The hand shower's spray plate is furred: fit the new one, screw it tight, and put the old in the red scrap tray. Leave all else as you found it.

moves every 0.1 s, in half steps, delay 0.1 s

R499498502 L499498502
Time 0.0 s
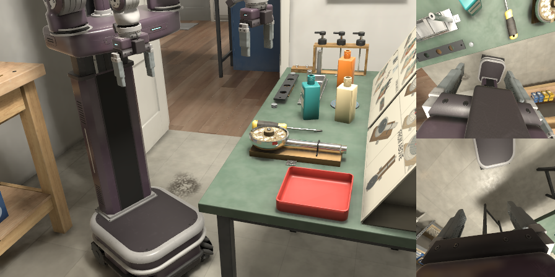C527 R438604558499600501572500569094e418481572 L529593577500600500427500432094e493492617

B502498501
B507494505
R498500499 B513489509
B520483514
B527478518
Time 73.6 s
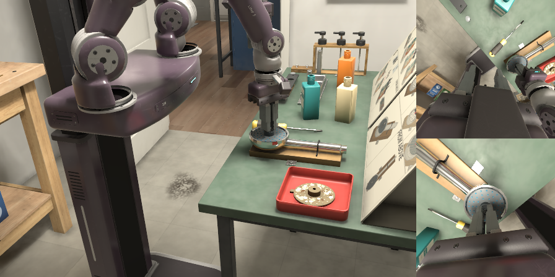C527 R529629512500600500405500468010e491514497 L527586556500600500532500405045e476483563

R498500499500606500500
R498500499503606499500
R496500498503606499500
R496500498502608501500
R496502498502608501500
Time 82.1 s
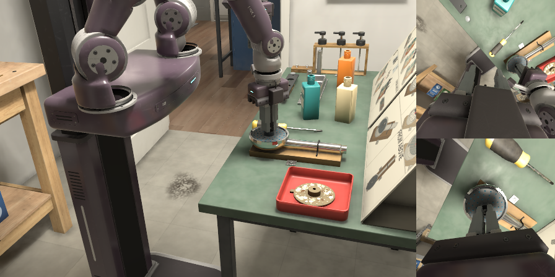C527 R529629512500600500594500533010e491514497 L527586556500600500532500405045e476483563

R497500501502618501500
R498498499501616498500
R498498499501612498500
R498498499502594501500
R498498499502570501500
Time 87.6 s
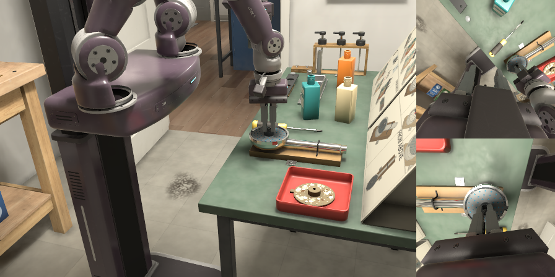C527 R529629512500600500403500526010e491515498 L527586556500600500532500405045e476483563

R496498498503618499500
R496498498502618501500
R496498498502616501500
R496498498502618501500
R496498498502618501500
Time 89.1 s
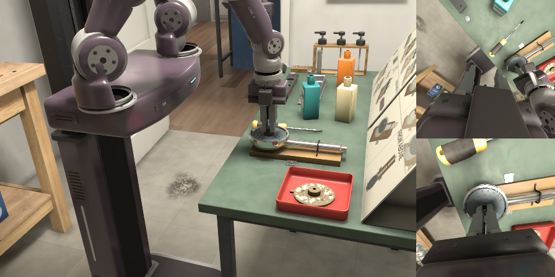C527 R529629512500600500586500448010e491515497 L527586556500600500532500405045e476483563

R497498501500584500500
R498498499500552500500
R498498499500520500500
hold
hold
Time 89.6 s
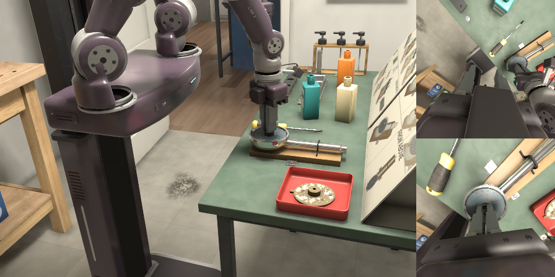C527 R529629512500600499557500418010e491515498 L527586556500600500532500405045e476483563

R498498499501500498510
R498498499501500498508
hold
hold
R498500499500492500500
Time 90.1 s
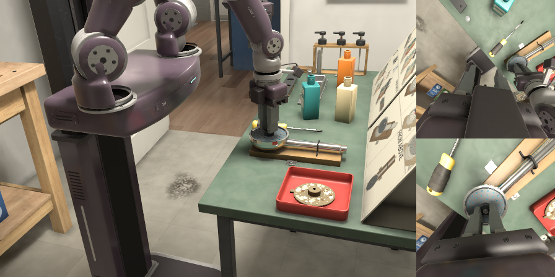C527 R529629512500600500557500418020e491515497 L527586556500600500532500405045e476483563

R497500501500466500500
R497498501500434500500
R498498499500406500500
R499498497498390499500
R498500499498384499500
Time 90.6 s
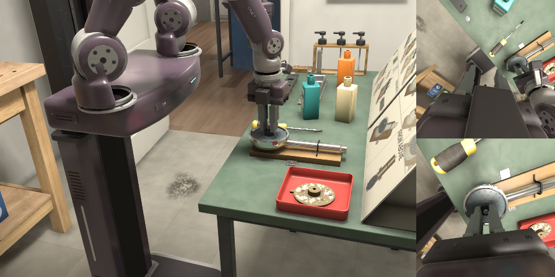C527 R529629512500600500592500461018e491515497 L527586556500600500532500405045e476483563

R498500499498384499500
R498498499500384500500
R496498498499382502500
R498498499498384499500
R498500499498384499500
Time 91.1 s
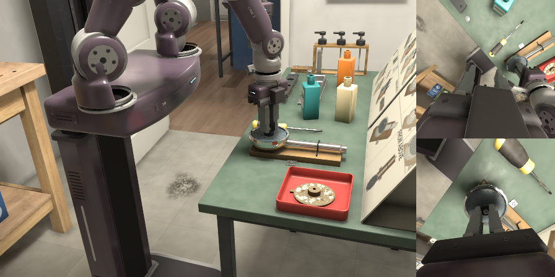C527 R529629512500600500569500572018e491515497 L527586556500600500532500405045e476483563

R498500499498382499500
R498498499500382500500
R498498499499382502500
R498500499498384499500
R498500499498384499500
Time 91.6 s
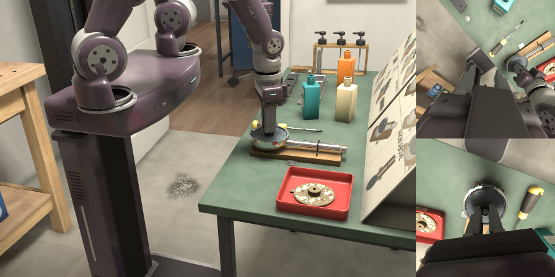C527 R529629512500600500477500597018e491515497 L527586556500600500532500405045e476483563

R496498498498382499500
R498498499498384499500
R498498499498382499500
R498498499500382500500
R498500499500382500500
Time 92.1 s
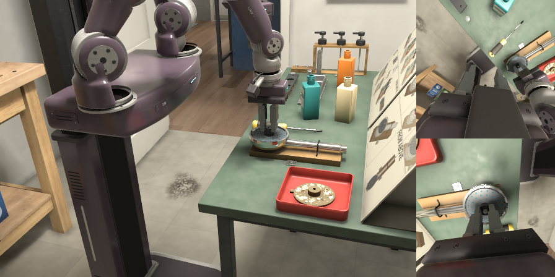C527 R529629512500600500401500512018e491515497 L527586556500600500532500405045e476483563

R498500499498384499500
R498498499498382499500
R498498499498382499500
R498500499498384499500
R498500499498382499500
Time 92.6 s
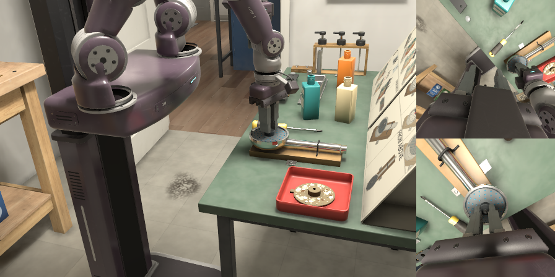C527 R529629512500600500436500423018e491515497 L527586556500600500532500405045e476483563

R498498499500388500500
R498498499500406500500
R499498497500432500482
R498498499500464500500
hold
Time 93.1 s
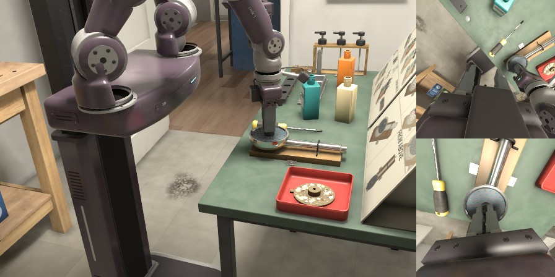C527 R529629512499600500516500401010e491515497 L527586556500600500532500405045e476483563

R498498499501500498500
R498498499501510498500
R498498499500536500500
R498498499500566500500
R498498499500592500500
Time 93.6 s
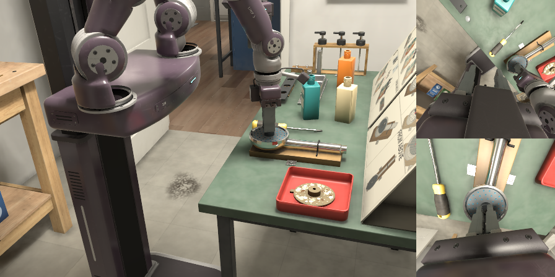C527 R529629512500600500490500401010e491515497 L527586556500600500532500405045e476483563

R498498499502608501500
R498498499503616499500
R498498499501618498500
R498498499500616500500
R498500499502618501500
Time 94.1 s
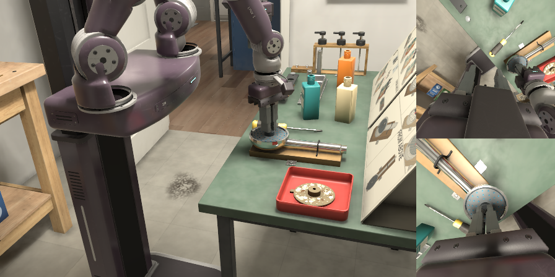C527 R529629512500600500408500460010e491515498 L527586556500600500532500405045e476483563

R498500499502618501500
R496500498502616501500
R496500498502618501500
R496500498502618501500
R496500498502616501500
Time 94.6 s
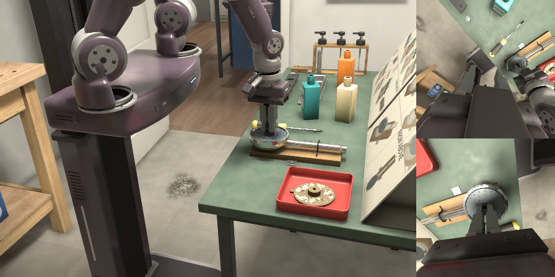C527 R529629512500600500423500564010e491515497 L527586556500600500532500405045e476483563

R496500498502618501500
R496500498502618501500
R496500498502618501500
R496500498501618498500
R496500498501618498500
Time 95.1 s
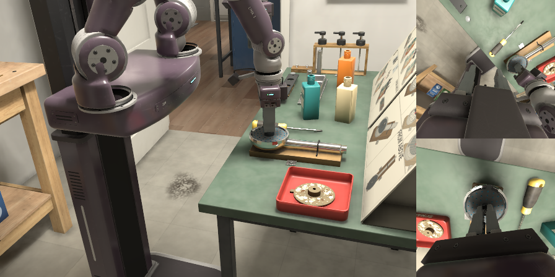C527 R529629512500600499524500597010e491515497 L527586556500600500532500405045e476483563

R497500501503616499500
R497500501502616501500
R497500501502616501500
R497500501503616499500
R498500499501618498500
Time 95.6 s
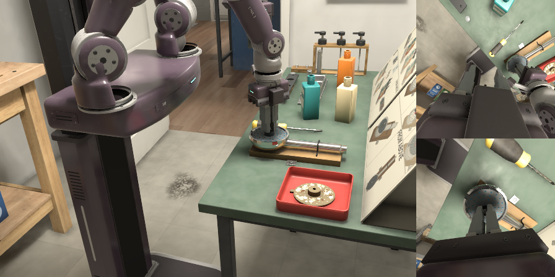C527 R529629512500600500594500533010e491515498 L527586556500600500532500405045e476483563

R498500499501618498500
R497500501503616499500
R497500501502612501500
R497500501502594501500
R498500499500568500500
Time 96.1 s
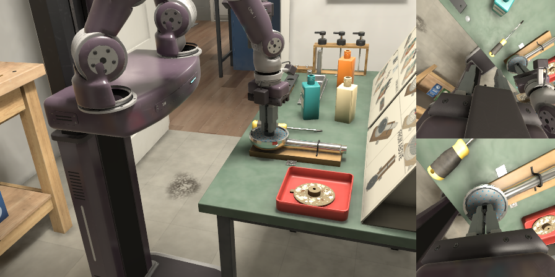C527 R529629512500600500570500428010e491515497 L527586556500600500532500405045e476483563

R498500499500536500500
hold
hold
R498500499501500498510
R498500499501500498508
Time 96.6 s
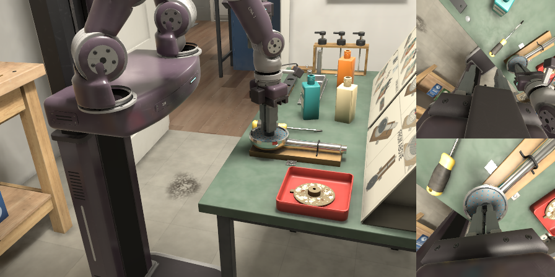C527 R529629512500600500557500418010e491515497 L527586556500600500532500405045e476483563

R498500499500500500500
hold
hold
R498500499500478500500
R498500499500450500500
R498500499498420499500
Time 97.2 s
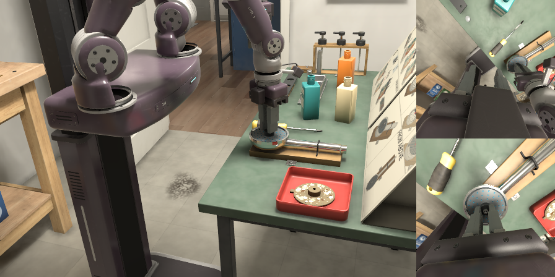C527 R529629512500600500562500421018e491515497 L527586556500600500532500405045e476483563

R498500499498396499500
R498500499500384500500
R496500498500382500500
R497500496498382499500
R499500497498384499500
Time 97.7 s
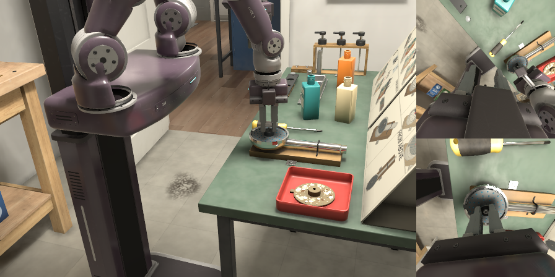C527 R529629512500600500600500503018e491515497 L527586556500600500532500405045e476483563

R498500499500384500500
R498500499500382500500
R499500497498384499500
R499500497498384499500
R498500499498382499500
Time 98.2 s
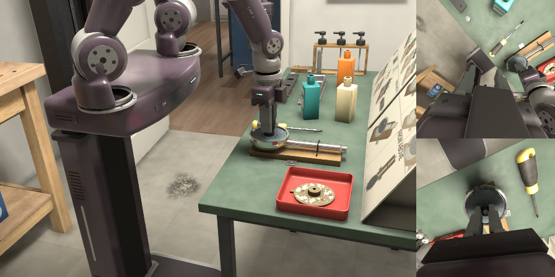C527 R529629512500600500542500591018e491515497 L527586556500600500532500405045e476483563

R501500498500382500500
R501500498500384500500
R499500497498382499500
R498500499498382499500
R498500499498382499500
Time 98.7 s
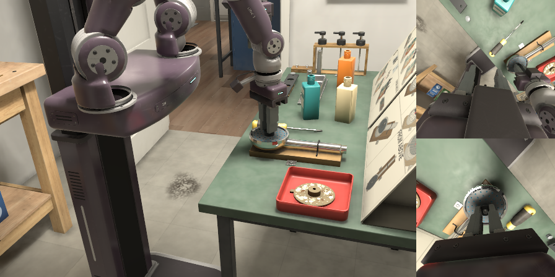C527 R529629512500600500430500571018e491515497 L527586556500600500532500405045e476483563

R498500499498382499500
R498500499498384499500
R499500497498384499500
R499500497498384499500
R498500499498382499500
